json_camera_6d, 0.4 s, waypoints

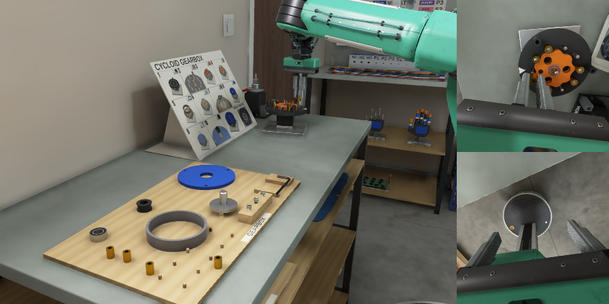R 500 -384 1159, -1 95 32, 62 -25 74, 110. L 242 -198 1374, 0 94 33, -86 -17 47, 12. Base. Camera 403, 0 -94 -33
{"right": {"position": [0.500, -0.384, 1.159], "rotation": [-0.782, -0.206, 0.589, 0.624, -0.250, 0.741], "gripper": 0.110}, "left": {"position": [0.242, -0.198, 1.374], "rotation": [-0.502, 0.285, -0.817, -0.865, -0.166, 0.474], "gripper": 0.012}, "base": [0.000, 0.000, 0.000]}

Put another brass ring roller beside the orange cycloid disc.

{"right": {"position": [0.499, -0.383, 1.158], "rotation": [-0.782, -0.206, 0.589, 0.624, -0.262, 0.736], "gripper": 0.110}, "left": {"position": [0.242, -0.194, 1.376], "rotation": [-0.510, 0.285, -0.812, -0.860, -0.167, 0.482], "gripper": 0.000}, "base": [0.000, -0.001, -0.001]}
